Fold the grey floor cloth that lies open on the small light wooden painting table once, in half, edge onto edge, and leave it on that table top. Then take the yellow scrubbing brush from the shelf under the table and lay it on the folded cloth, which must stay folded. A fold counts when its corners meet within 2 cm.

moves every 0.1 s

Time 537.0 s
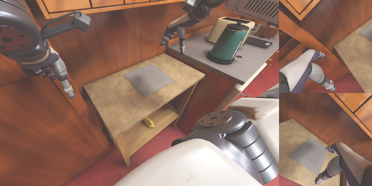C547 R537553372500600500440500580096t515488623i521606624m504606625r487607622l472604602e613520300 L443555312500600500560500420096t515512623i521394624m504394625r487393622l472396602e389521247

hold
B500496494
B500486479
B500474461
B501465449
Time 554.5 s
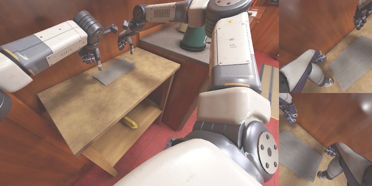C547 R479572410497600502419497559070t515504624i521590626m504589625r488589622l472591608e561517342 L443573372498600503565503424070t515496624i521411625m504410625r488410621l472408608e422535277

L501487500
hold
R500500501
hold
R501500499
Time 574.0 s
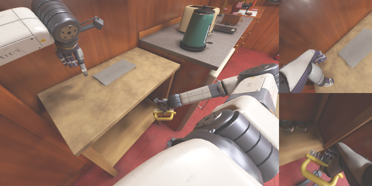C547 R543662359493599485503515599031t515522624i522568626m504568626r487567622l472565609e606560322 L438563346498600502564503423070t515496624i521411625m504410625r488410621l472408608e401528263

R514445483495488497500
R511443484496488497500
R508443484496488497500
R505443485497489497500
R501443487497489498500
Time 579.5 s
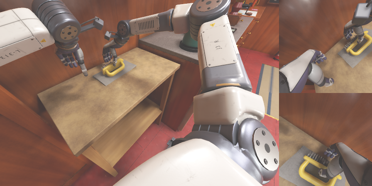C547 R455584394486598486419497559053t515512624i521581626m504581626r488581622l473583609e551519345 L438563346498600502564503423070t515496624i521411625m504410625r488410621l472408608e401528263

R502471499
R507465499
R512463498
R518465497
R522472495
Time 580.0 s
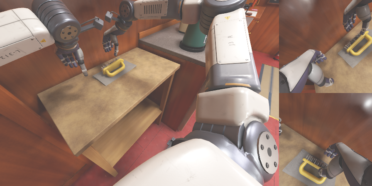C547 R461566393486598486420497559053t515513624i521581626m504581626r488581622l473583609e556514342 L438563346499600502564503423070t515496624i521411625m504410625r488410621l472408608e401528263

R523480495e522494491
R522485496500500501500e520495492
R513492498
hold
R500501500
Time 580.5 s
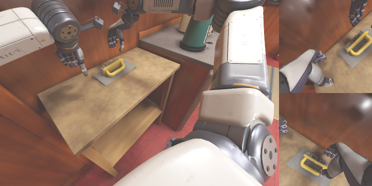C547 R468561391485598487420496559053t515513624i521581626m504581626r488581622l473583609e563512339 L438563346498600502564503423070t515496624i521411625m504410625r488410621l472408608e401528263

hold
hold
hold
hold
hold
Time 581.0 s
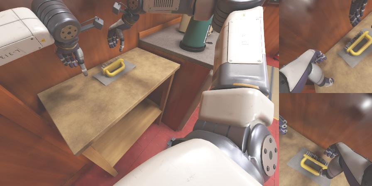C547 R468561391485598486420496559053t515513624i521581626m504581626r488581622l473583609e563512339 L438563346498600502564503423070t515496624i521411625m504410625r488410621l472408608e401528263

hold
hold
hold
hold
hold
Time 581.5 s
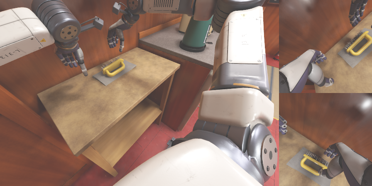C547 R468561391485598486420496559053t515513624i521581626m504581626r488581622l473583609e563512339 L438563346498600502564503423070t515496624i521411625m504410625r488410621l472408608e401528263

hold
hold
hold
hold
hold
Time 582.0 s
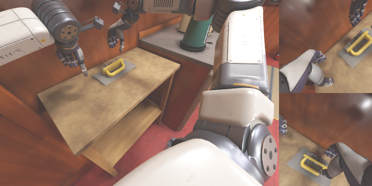C547 R468561391485598486420496559053t515513624i521581626m504581626r488581622l473583609e563512339 L438563346498600502564503423070t515496624i521411625m504410625r488410621l472408608e401528263

done
